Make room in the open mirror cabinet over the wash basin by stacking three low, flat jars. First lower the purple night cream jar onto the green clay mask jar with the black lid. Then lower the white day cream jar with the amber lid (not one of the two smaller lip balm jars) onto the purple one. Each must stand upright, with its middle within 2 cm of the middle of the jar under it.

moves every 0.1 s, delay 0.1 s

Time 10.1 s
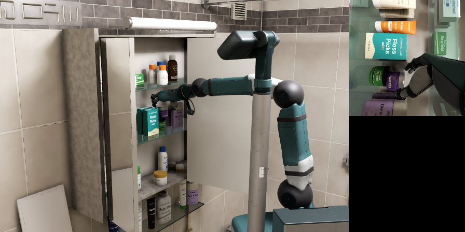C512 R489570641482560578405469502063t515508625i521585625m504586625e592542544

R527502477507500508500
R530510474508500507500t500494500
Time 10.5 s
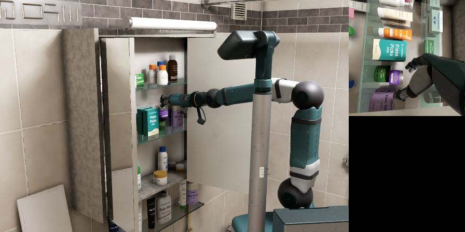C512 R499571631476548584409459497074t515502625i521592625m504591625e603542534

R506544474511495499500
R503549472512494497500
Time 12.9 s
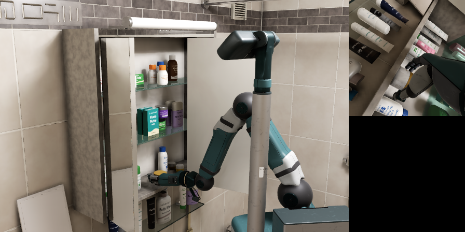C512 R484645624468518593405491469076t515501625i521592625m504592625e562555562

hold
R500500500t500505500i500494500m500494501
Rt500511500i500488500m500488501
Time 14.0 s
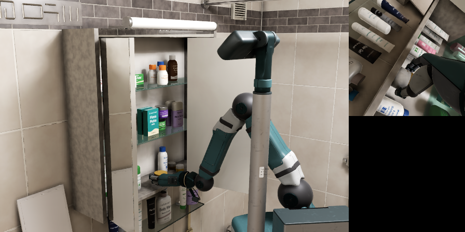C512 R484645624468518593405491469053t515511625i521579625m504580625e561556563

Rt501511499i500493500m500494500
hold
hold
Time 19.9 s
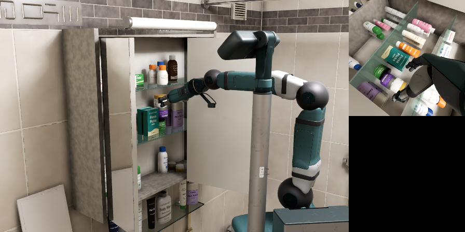C512 R499562621480542589405513473086t515496625i522598626m504597626e606542532

R514502484491499488500
R511501487493500491500
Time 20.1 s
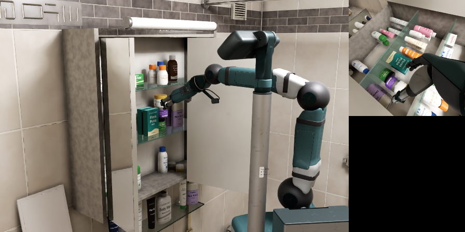C512 R502562617484549585406520471089t515495624i522599626m504599626e607542531

R508501491494500493500
R504501495
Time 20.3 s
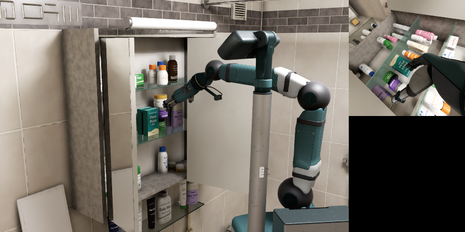C512 R504563614486554583408524469089t515495624i522599626m504599626e607542531

hold
hold
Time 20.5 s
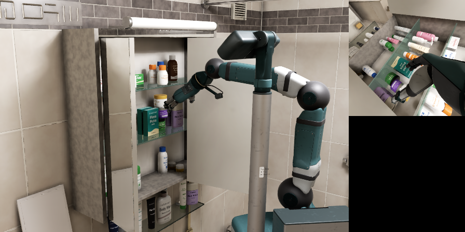C512 R505563614488556582408525469089t515495624i522599626m504599626e607542531

hold
hold
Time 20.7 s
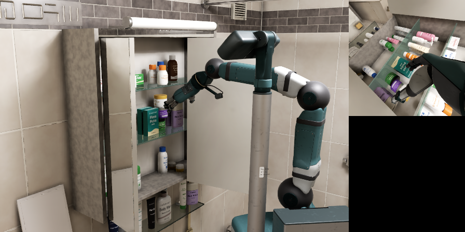C512 R505563614488556582408525469089t515495625i522599626m504599626e607542531

hold
hold
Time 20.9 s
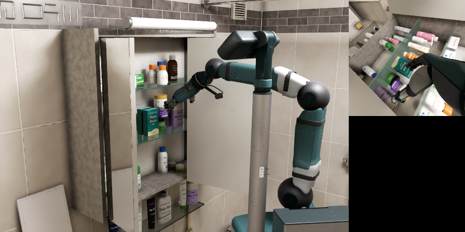C512 R505563614488556582408525469089t515495624i522599626m504599626e607542531

hold
hold
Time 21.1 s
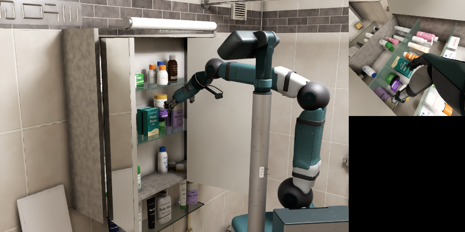C512 R505563614488556582408525469089t515495625i522599626m504599626e607542531

done
